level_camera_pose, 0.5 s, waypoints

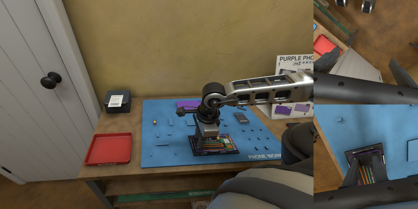R 162 430 309, 0 100 1, -4 -1 100, 29. L -272 172 42, 0 100 0, -82 0 -57, 110. Base. Head -35 39. Camera 477, 0 64 77, 100 0 0
R540607327500600501496499600029 L432543260500600500418500443110 B500500500 E500500

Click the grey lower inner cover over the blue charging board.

R540608327500600501496499600025 E501500
